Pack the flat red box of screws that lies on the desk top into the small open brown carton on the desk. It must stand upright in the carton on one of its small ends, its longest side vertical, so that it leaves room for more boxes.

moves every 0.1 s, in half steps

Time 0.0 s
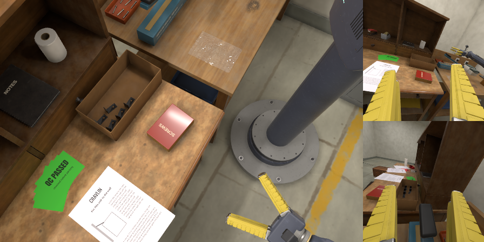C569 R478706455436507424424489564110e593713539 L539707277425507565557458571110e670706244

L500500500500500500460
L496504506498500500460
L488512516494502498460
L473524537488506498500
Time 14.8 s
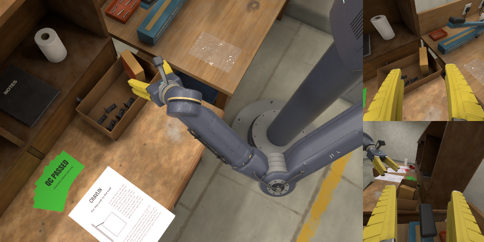C569 R478706455436507424424489564110e593713539 L473721372453557567582500557093e568727294

done
